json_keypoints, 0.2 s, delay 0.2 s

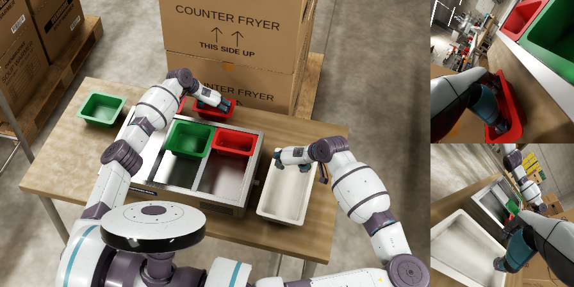R 705 -271 186, 33 -1 -95, 3 100 1, 53, tips 21 21 153, 30 95 155, 6 95 154. L 1029 129 47, 37 1 -93, -5 100 -1, 92, tips 14 -8 155, 31 -123 153, 7 -116 158. Base. Camera -391 -318 1678, 59 18 -78, 28 -96 -2
{"right": {"points": [665.7, -270.3, 299.7, 703.7, -307.6, 186.1, 706.1, -234.4, 186.5], "thumb": [21.2, 21.3, 153.4], "index": [29.7, 95.1, 154.6], "middle": [6.2, 94.8, 154.4]}, "left": {"points": [984.6, 127.2, 158.3, 1026.0, 184.4, 46.4, 1031.7, 72.9, 47.2], "thumb": [14.1, -7.6, 155.0], "index": [31.3, -123.5, 152.7], "middle": [7.0, -115.8, 157.8]}, "base": [0.0, 0.0, 0.000]}

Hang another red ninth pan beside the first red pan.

{"right": {"points": [665.8, -270.3, 299.7, 703.8, -307.8, 186.1, 706.2, -234.1, 186.5], "thumb": [21.4, 20.9, 153.5], "index": [29.7, 95.3, 154.6], "middle": [6.2, 94.2, 153.7]}, "left": {"points": [984.6, 126.9, 167.7, 1025.4, 198.1, 55.9, 1032.5, 59.3, 56.5], "thumb": [19.2, 24.5, 147.7], "index": [33.2, -139.5, 147.6], "middle": [5.9, -132.9, 155.5]}}
